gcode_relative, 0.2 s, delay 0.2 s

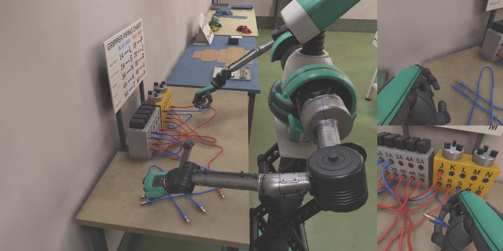R 404 -330 117, 2 50 -87, 100 -8 -2, 1, tips 19 34 107, 18 56 109, 7 45 63, -10 42 56, -22 41 51. L 433 322 180, -1 -50 -87, -100 3 -1, 13, tips 18 -27 106, 17 -67 108, 6 -43 74, -10 -40 66, -22 -39 59. Base. Camera 232 952 818, 16 -84 -53, -98 -18 0

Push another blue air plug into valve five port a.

T1 G91 G1 X6.1 Y7.6 Z7.0 A0.1 B0.0 C-5.8 S0.0
T2 G91 G1 X0.0 Y0.0 Z0.0 A0.0 B0.0 C0.0 S13.5
